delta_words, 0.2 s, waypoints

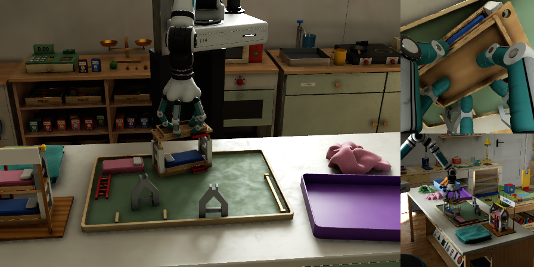R -51 557 1209, 0 100 1, 38 1 -92, 70, tips 0 -47 147, 30 -10 143, 25 33 146, -25 33 146, -30 -10 144. Base. Camera 703, 0 43 90, 100 0 0

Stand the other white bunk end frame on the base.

R down 6 near 1 tipaway 1 close 15t500513497i499500500m499491498r500491498l500500500
